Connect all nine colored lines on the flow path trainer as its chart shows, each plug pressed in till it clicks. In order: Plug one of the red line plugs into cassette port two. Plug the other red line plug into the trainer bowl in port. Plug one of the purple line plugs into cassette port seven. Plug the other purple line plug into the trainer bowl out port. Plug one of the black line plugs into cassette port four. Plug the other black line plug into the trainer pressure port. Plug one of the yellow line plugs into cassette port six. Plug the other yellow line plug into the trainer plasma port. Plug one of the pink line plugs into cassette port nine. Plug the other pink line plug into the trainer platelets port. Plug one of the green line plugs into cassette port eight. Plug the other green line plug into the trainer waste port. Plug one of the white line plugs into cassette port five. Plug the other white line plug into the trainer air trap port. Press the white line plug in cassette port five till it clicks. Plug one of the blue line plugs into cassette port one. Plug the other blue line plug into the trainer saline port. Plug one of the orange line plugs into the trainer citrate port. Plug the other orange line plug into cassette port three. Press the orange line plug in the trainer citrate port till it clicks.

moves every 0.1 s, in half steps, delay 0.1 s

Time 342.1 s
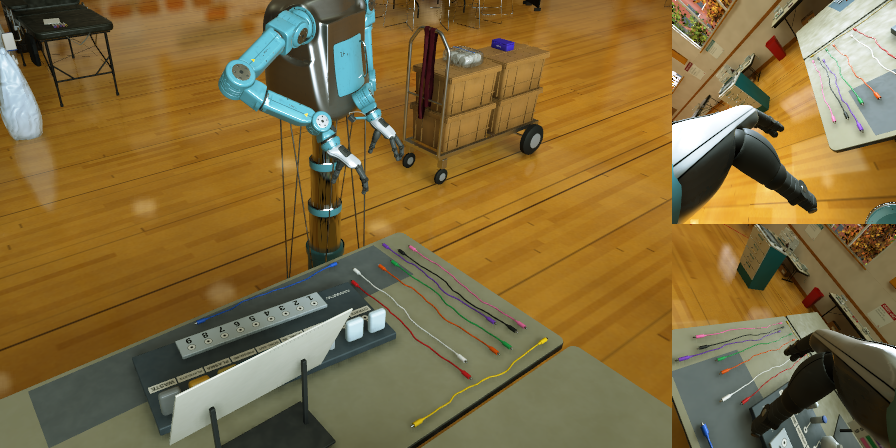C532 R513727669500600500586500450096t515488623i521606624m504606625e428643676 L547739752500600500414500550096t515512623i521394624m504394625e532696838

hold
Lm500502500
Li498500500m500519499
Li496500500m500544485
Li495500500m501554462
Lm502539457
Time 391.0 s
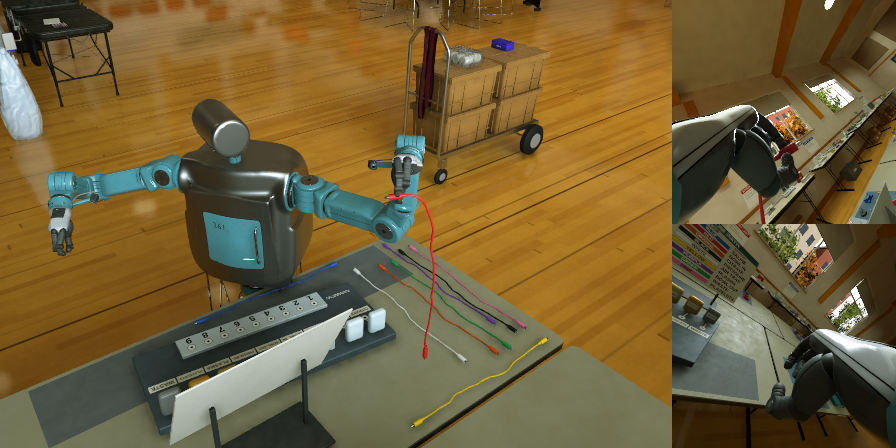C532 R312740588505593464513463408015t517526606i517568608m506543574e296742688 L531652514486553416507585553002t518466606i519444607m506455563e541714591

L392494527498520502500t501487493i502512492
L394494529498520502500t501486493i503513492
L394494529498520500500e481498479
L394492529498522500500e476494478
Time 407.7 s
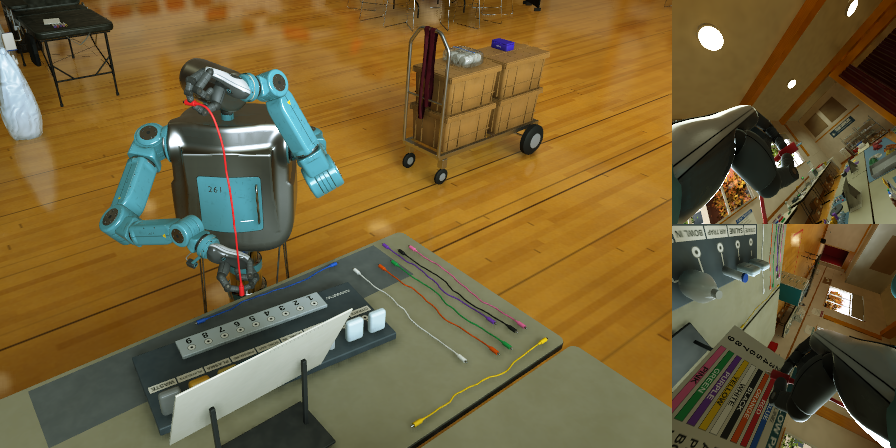C532 R447730537532543416594500535002t518534607i519556608m507545563e349725603 L425616552443544431528590534002t518466607i519444608m506455563e493681594

B493477578
B493476580
B493476581
B493476581
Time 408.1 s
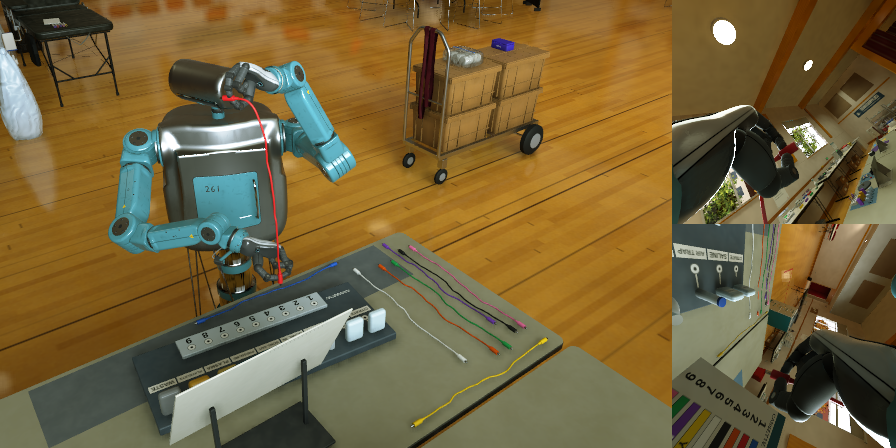C532 R468730548549543424584500554002t518534607i519556608m507545563e359725592 L443616558459544420520590539002t518466607i519444608m506455563e501681617

B493477581
B493477579
B493478576
B493479573
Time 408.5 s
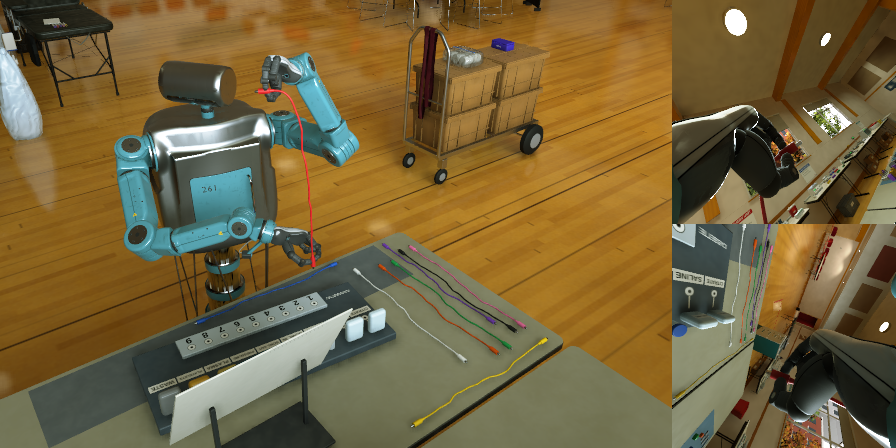C532 R488730567566543438569500573002t518534607i519556608m507545563e372725583 L462616571479544413510590543002t518466607i519444608m506455563e504681641

B494480568
B494481563
B495483557
B495486550
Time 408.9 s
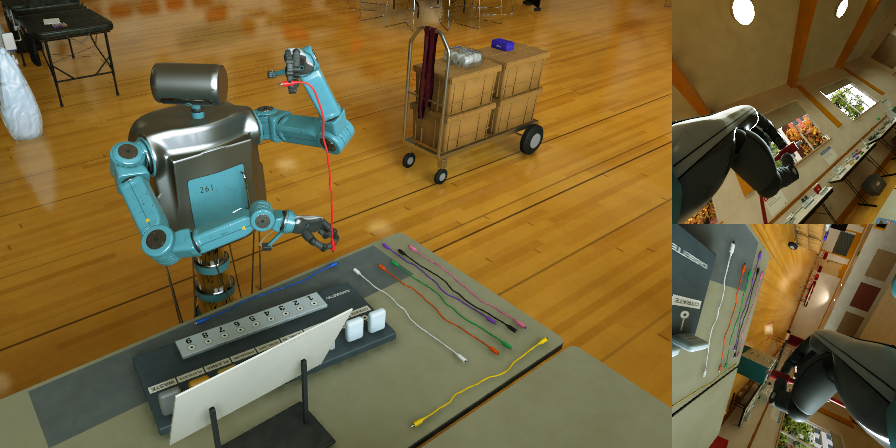C532 R503730588578543455550500587002t518534607i519556608m507545563e385725577 L476616586500544410500590544002t518466607i519444608m506455563e501681662

B496488543
B496490535
B497492527
B498495518
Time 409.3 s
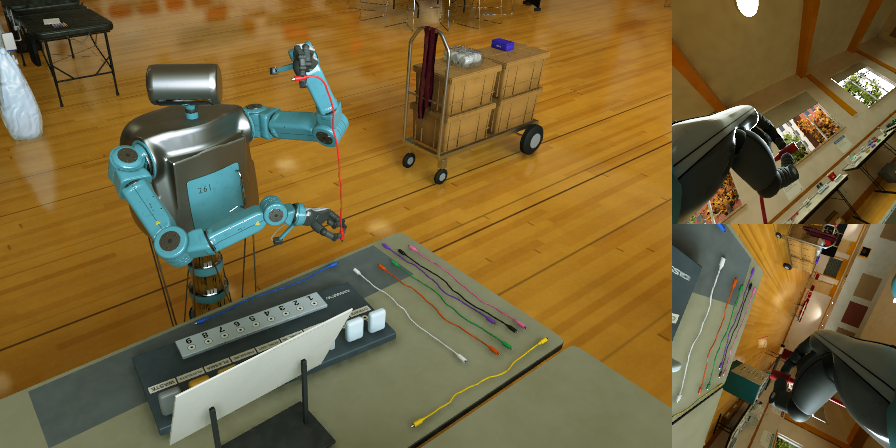C532 R508730601583543465539500592002t518534607i519556608m507545563e394725576 L482616596511544411494590544002t518466607i519444608m506455563e497681676

B499497510
hold
hold
hold
hold
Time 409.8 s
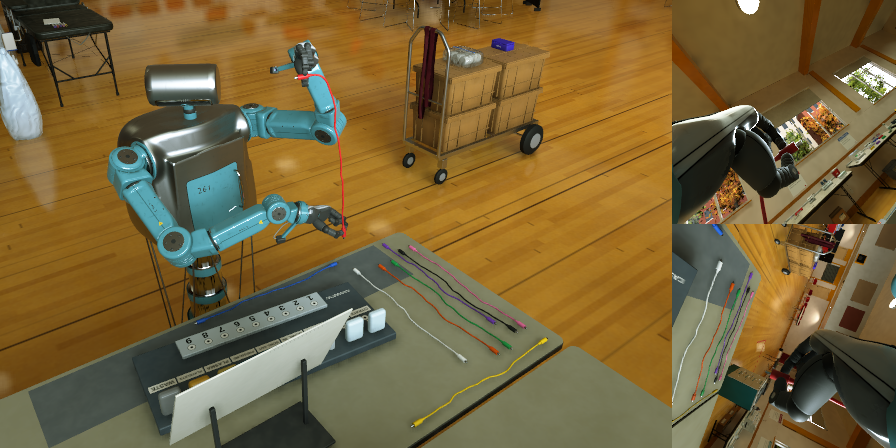C532 R509730604584543467536500593002t518534607i519556608m507545563e396725575 L484616598513544411493590543002t518466607i519444608m506455563e496681679

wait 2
R492506497500502500500t499506497i502492495 L496508496500504500500
R480516493500504502500t500510494i503488492m500500501 L487518493500506500500
R461530485502508504500t500513493i503486491 L471536484500510500500
R442540480502512504500t501514492i503485490 L454554475500512500500
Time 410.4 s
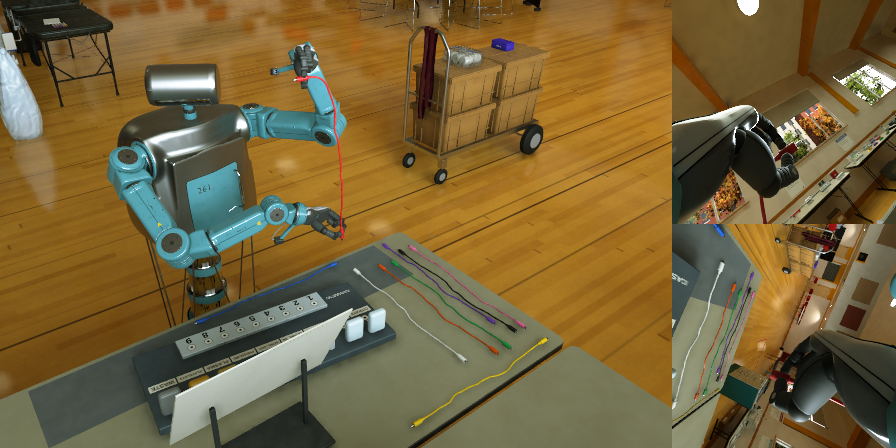C532 R507732603583544466538500593001t518534606i519556608m507545563e394726575 L482618597511544411494590543002t518466607i519444608m506455563e496682679

R426554473502514504500m500500499 L440566470500512500500e500546494
R418560470504516506500 L432572467500512500500e500540498
R416564470504518506500 L430570467500514500500i501507496e493540490
R416564470502518506500 L430568467500516500500t500491496i501508496e493532492
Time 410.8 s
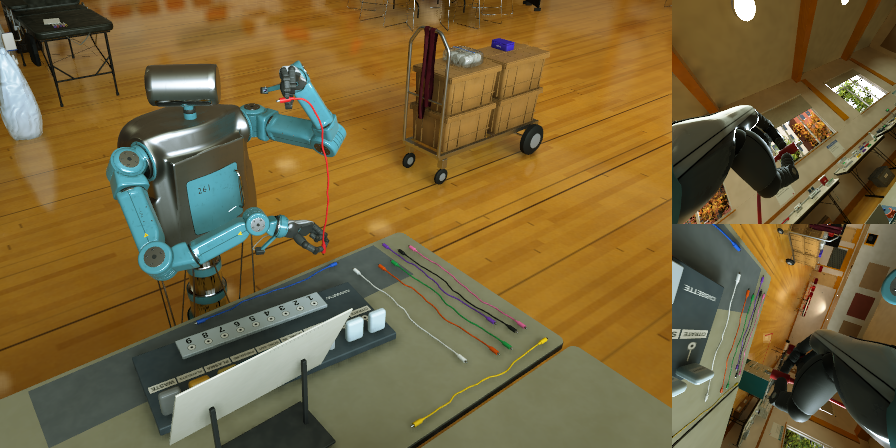C532 R495741598579547460545500589001t518534606i519556608m507545563e380735572 L472629592505544410497590544002t518466607i519444608m506455563e495691677

R414566468502518506500 L429566465500516500500t500493496i501507496e498522498
R416562468504518506500t501512494i502486492 L431566465502514500500e498516498
R416564470504516506500t501513493i502485491 L432566467502514500500t500493497i501506497e496514494
R420562469502514506500t501509495i502489493m500501500 L434564466500514500500e489524489
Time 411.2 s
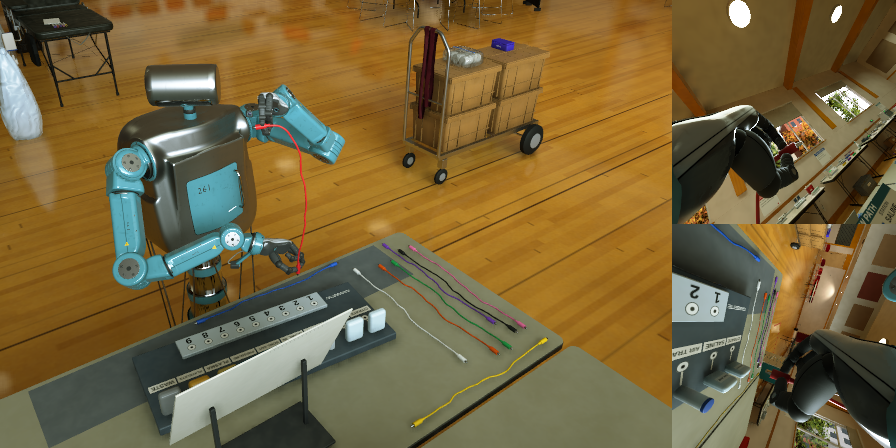C532 R474756590570551451558499582001t518534606i519556608m507545563e361743573 L455645583494544410502590544002t517466606i519444608m506455563e494697676

R434562468502510504500i502489493 L450564465500514500500
R456560467500508502500t501510495 L470562466500514500500
R486560467500504502500 L498560468500510500500
R510554469i503488493 L520554471500508500500
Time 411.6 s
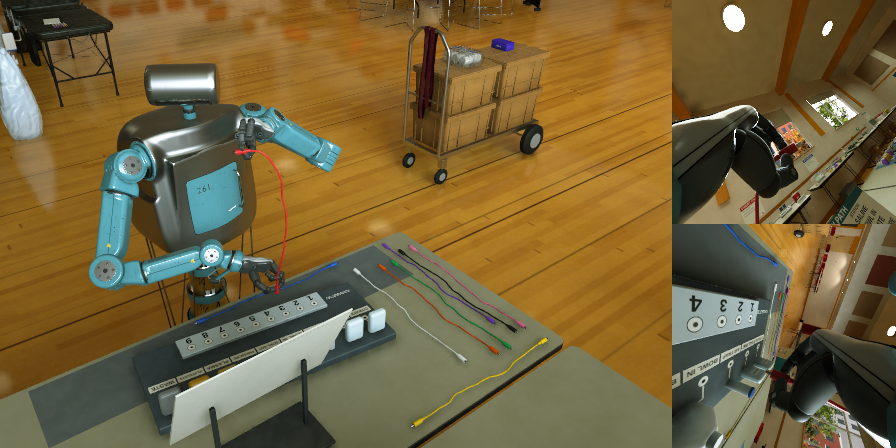C532 R461767584565554447564499577002t518534607i519555609m507545562e345745574 L445657577487544411506590544002t517466606i519444608m506455563e491703673

R522546472i503488492 L530548472
R525540478t501511494 L528540476
R519528483i503487492 L519528483
R511516491 L511516489
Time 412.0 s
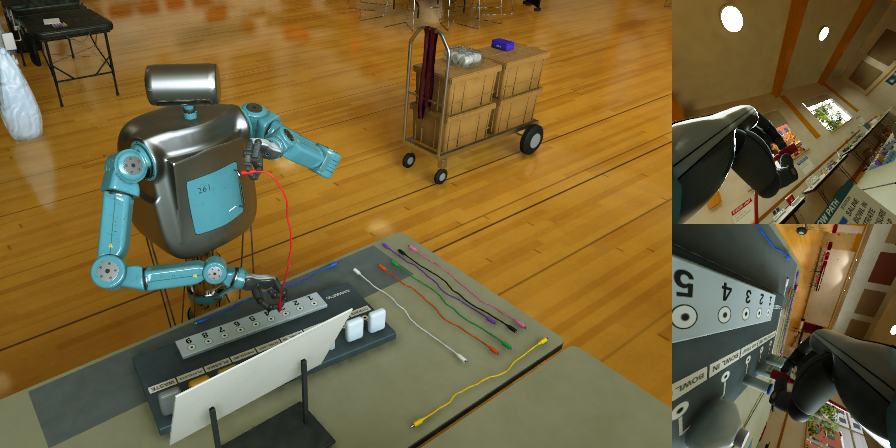C532 R463778578564554446564500576002t518534607i518555608m507545563e348745574 L448668571482544412508590543002t517466606i519444608m506455563e492709675

R506508496 L506508496
hold
hold
hold
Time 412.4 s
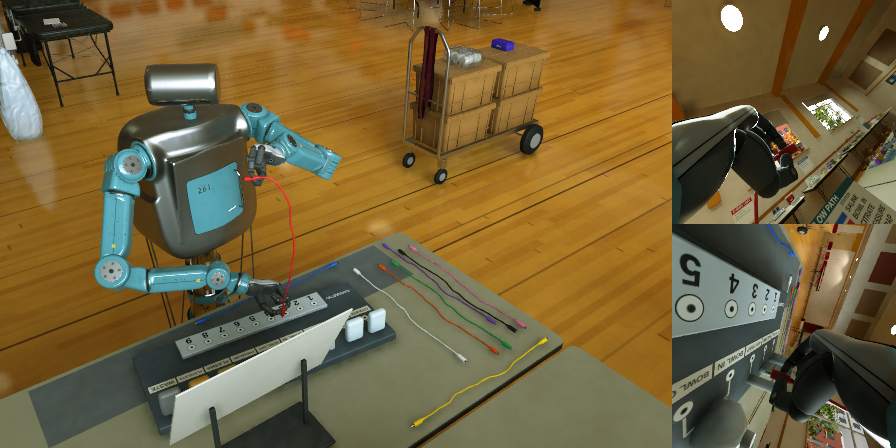C532 R465782576564554446564500576002t518534607i519555609m507545563e349746574 L450671569482544412508590543002t517466606i519444608m506455563e491710675

hold
hold
hold
hold
R504506496 L500506500
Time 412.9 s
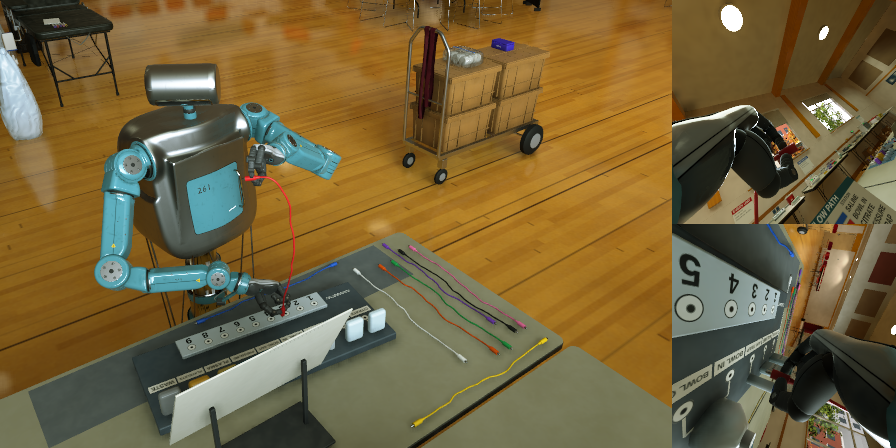C532 R465782576564554446564500576002t518534607i519555609m507545563e349746574 L450671569482544412508590543002t517466606i519444608m506455563e491710675

R509512491 L500512500
R517524485 L500524500
R525534478 L500534500
R530538476500502500500 L500540500
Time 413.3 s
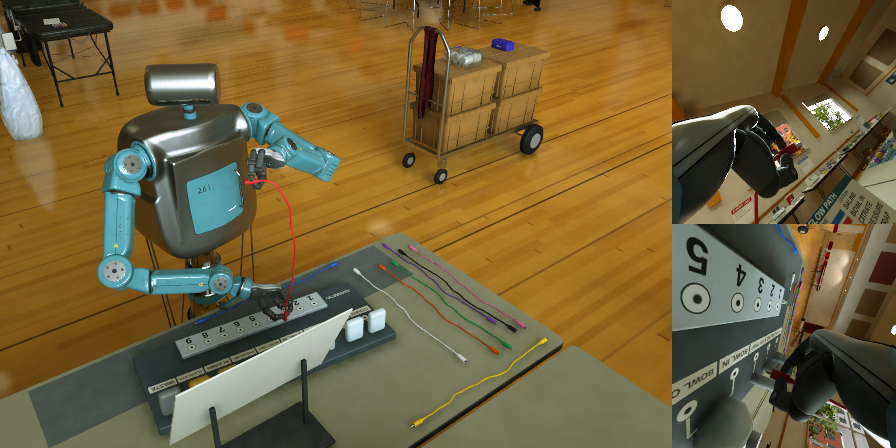C532 R467784574564554446564500576002t518534607i519555609m507545563e352745574 L450673569482544412508590543002t517466606i519444608m506455563e491712676

R530538474 L500540500
R526534476t501512494i503486491 L500536500
R522528476t501514493i503485490 L500528500t501494497
R519520483t501514492 L500518500
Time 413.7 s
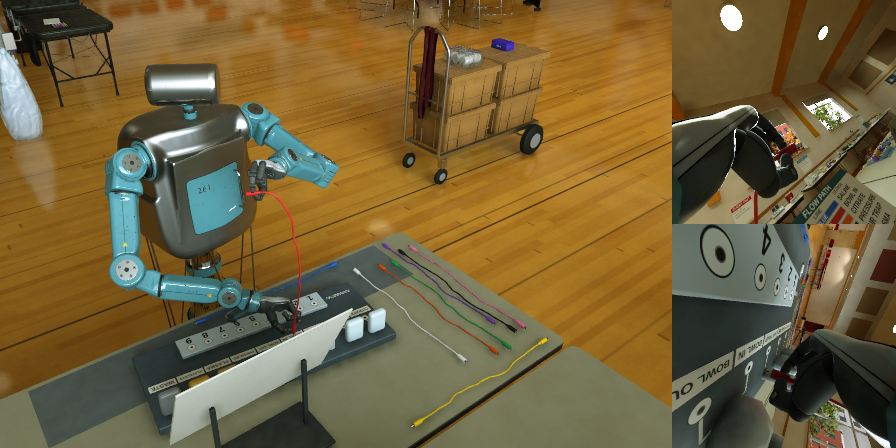C532 R474793568564554446565500576002t518534607i519555609m507545563e359744574 L450682569483544412508590543002t517466606i519444608m506455563e490718678

R511512489 L500512500
R506504496
hold
hold
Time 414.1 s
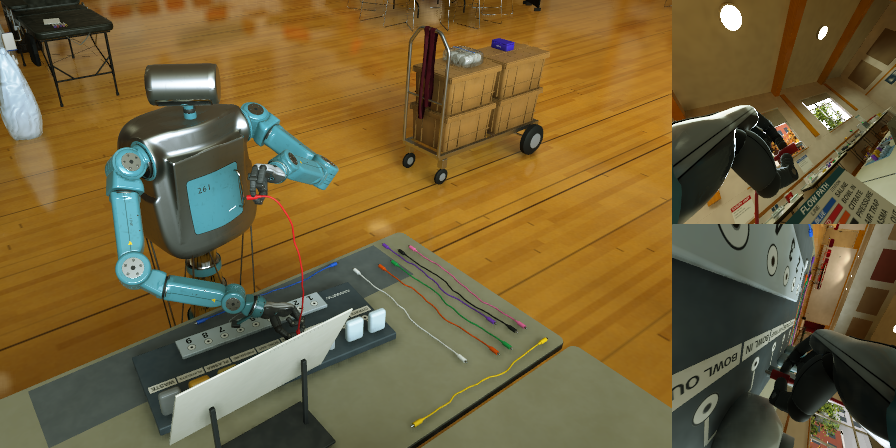C532 R476795566564554446565500576002t518534607i519555609m507545563e364743573 L450684569483544412508590543002t517466606i519444608m506455563e489720679

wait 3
R500500502
hold
R500500502
hold
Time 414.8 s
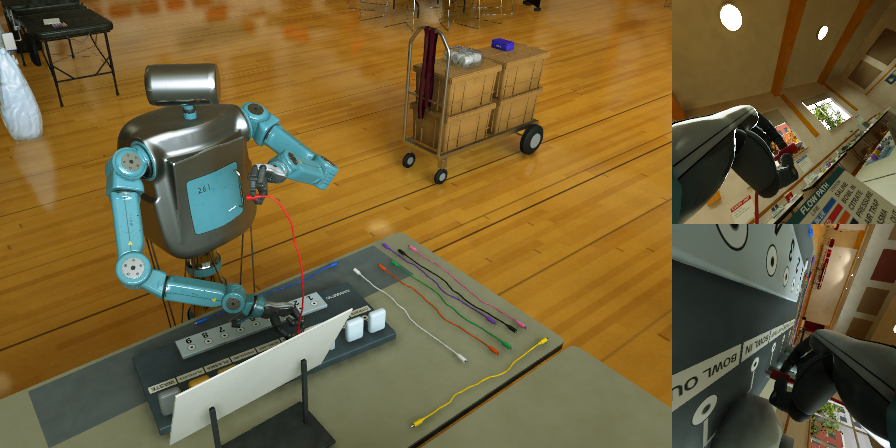C532 R476795567564555446565500576002t518534607i519555609m507545563e364743573 L450684569482544412508590543002t517466606i519444608m506455563e489720679

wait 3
R500504500 L500504500
R502508500 L500508500
R504512502 L500512500
R506514504 L500514500
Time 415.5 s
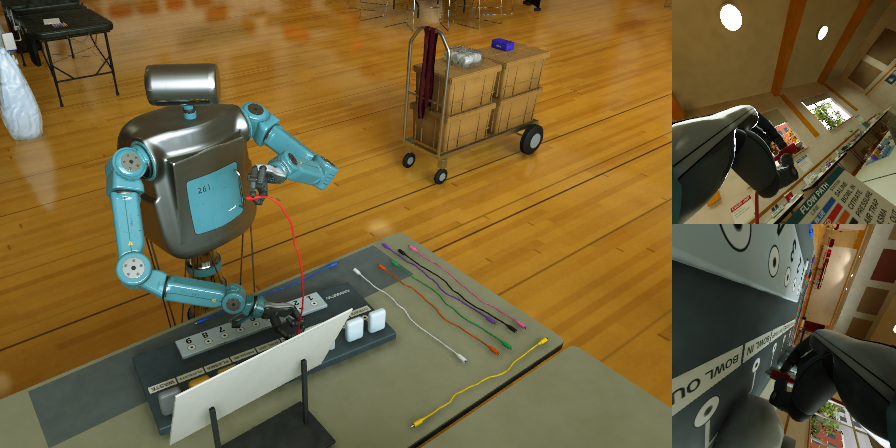C532 R476796567564554445565500576002t518534607i519555609m507545563e364743573 L450685569482544412508590543002t517466606i519444608m506455563e489721679

R504514504 L500514500
R502510502 L500512500
R500508500 L500508500
R500506500
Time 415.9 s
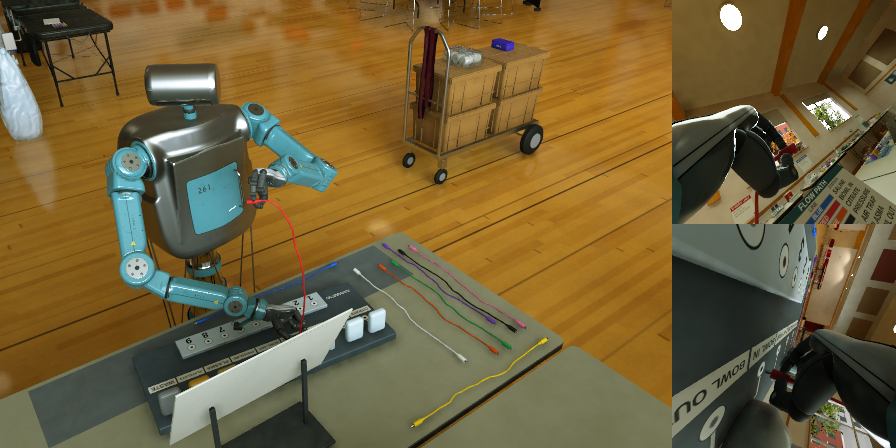C532 R477799567564554446565500576002t518534607i519555609m507545563e366744574 L450688569482544412508590543002t517466606i519444608m506455563e488723679

R498504500 L500504500
R498506500 L500506500
R496506500 L500506500
L500504500
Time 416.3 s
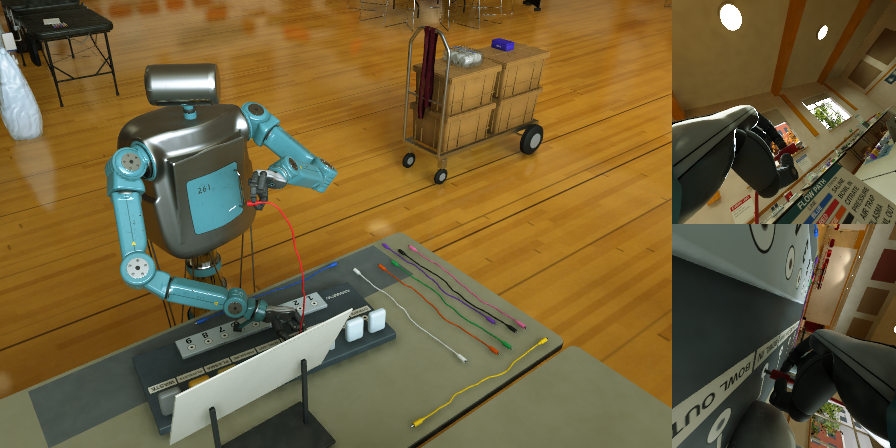C532 R477800567564554445565500576002t518534607i519555609m507545563e366744574 L450689569482544412508590543002t517466606i519444608m506455563e488724680

R496506500 L500504500
R496506500500500502500 L500504500
R494506500504500506500
R492504501509500509500 L500502498
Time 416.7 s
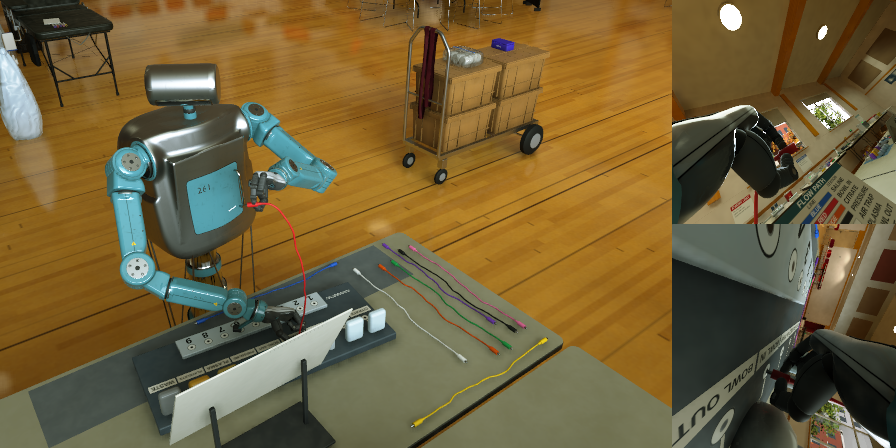C532 R477800567564555446565500576002t517534607i519555609m507545563e366744574 L450690569482544412508590543002t517466606i519444608m506455563e488724680

R490504501509500513500 L500502498
R488504501509500513500t503514492i503485489
hold
R492506499504500504500
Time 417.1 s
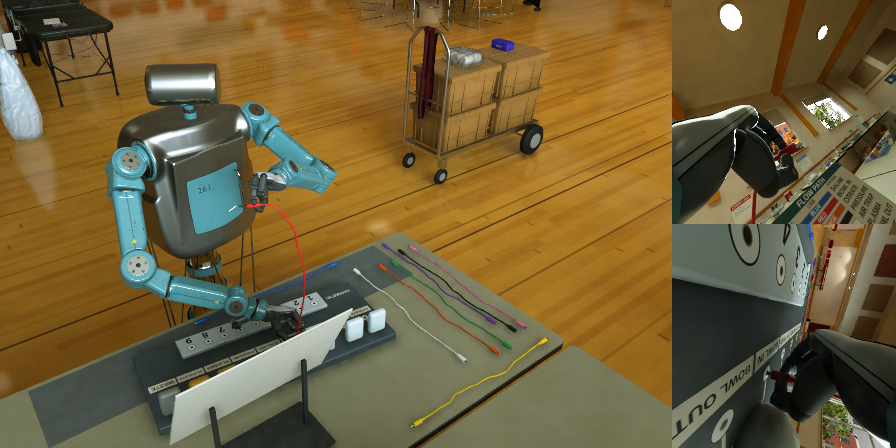C532 R476800568560562449565500576002t517534607i519556609m507545563e367740571 L450690569483544412508590543002t517466606i519444608m506455563e488725680

hold
R496506498500500502500
hold
hold
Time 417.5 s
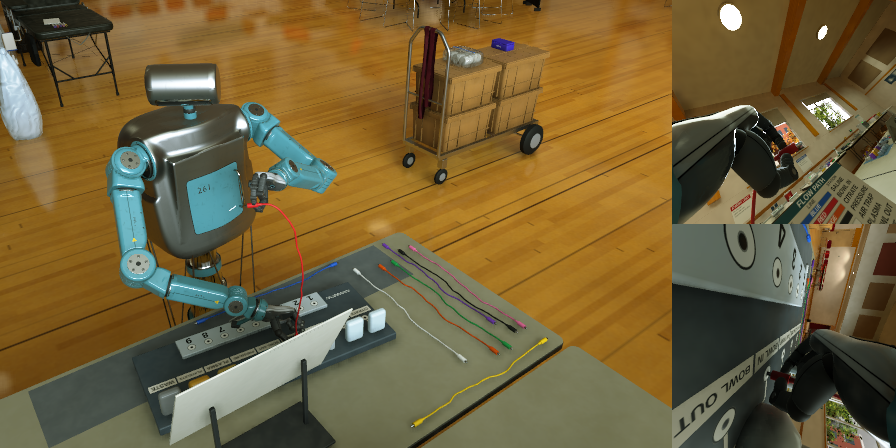C532 R475800568559563450565500576002t518534607i518556609m507545563e367739570 L450690569482544412508590543002t517466606i519444608m506455563e488725680

R494506498
Lt502494498
hold
hold
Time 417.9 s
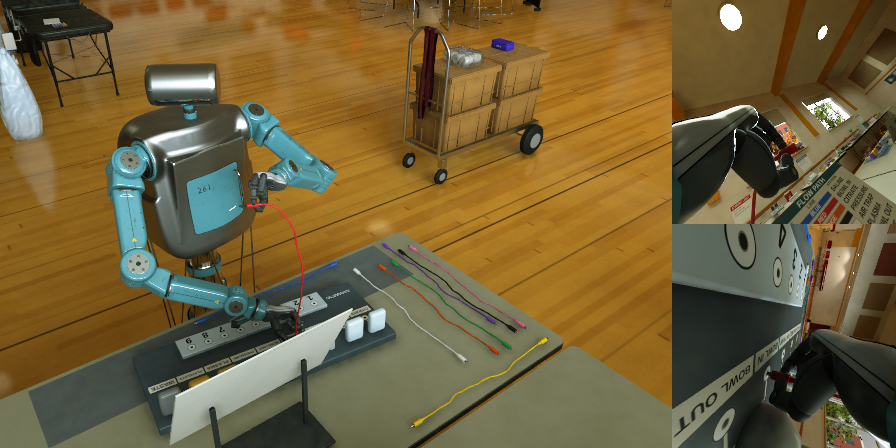C532 R475800568559563450565500576002t518534607i518556609m507545563e367739570 L450690569482544412508590543002t518466606i519444608m506455563e488725680

hold
hold
hold
hold
R494508498t502516491i504482487
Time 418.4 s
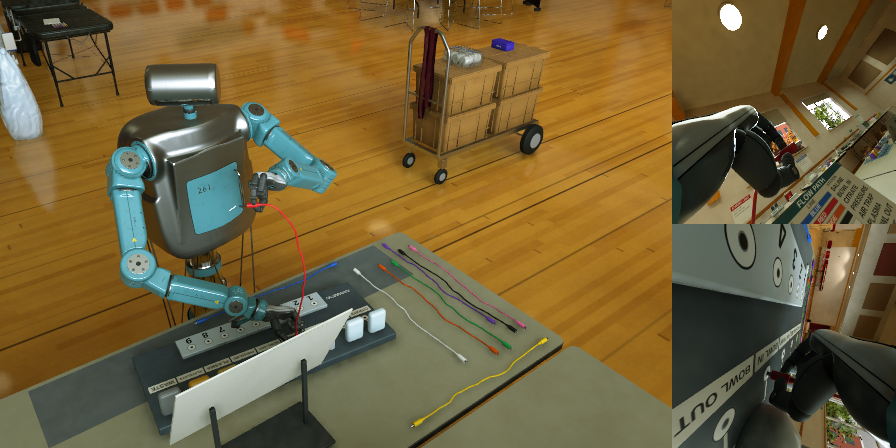C532 R475800568559563450565500576002t518534607i518556609m507545563e367739570 L450690569482544412508590543002t519466607i519444608m506455563e488725680

R492512499t503520488i505480484
R492516499i505479483
R490518497
R488518497
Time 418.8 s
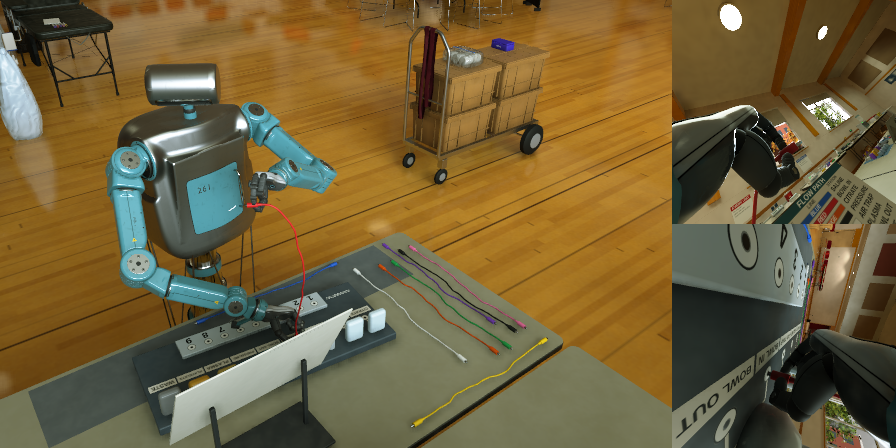C532 R475801568560563450565499576002t518534607i518556609m507545563e367739570 L450690569482544412508590543002t519466607i519444608m506455563e488725680

R488518495
R488518495
hold
R490520495
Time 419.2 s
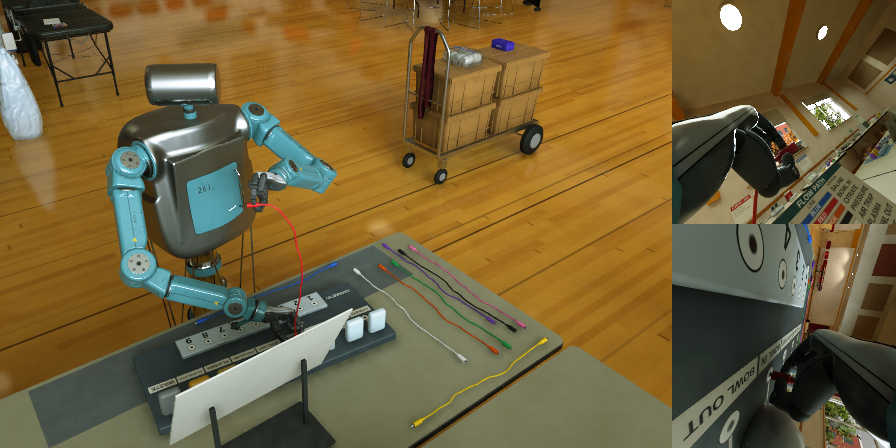C532 R475801568560563450565499576002t518534607i518556609m507545563e367739570 L450690569483544412508590543002t519466607i519444608m506455563e488725680

R490524495
L500502498
R490526495
hold
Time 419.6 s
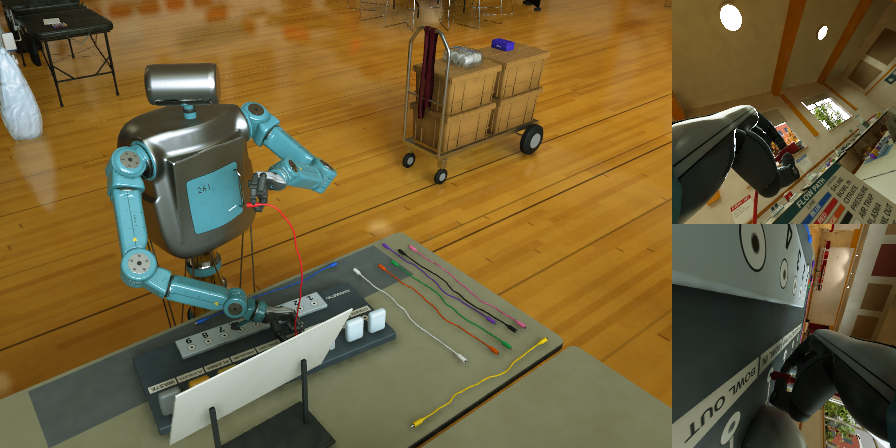C532 R475802568560563450565499576002t517534606i518556609m507545563e368739570 L450690569482544412508590543002t519466607i519444608m506455563e488725680

Rt503521487i505479485
hold
hold
Lt499493497i501507496
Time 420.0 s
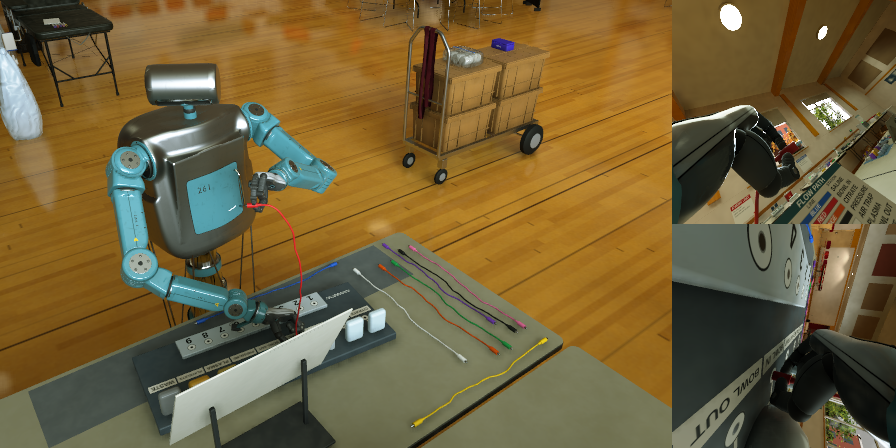C532 R475803568560563450565499576002t517534607i518556609m507545563e368739570 L450690569482544412508590543002t519466607i519444608m506455563e488725680

L500500498
hold
hold
hold
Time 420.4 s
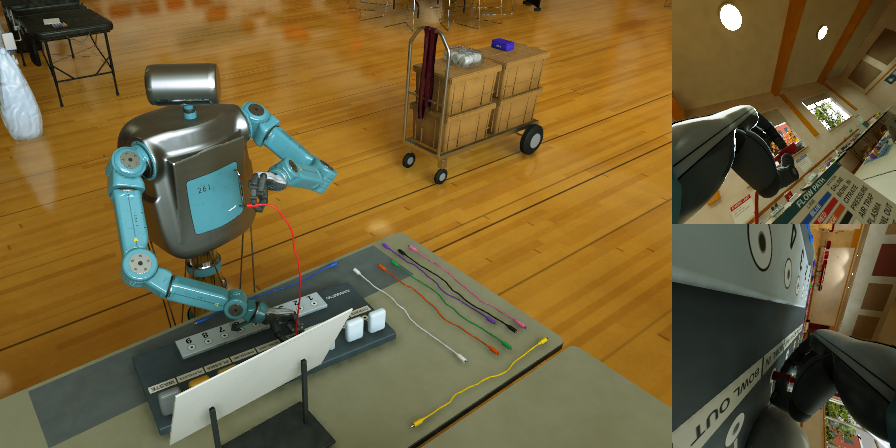C532 R475803568560563450565499576002t517534607i518556609m507545563e368739570 L450690569482544412508590543002t518466607i519444608m506455563e488725680

hold
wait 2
R492508497
R496498498t503516491i504483489
Rt501506497i501494497
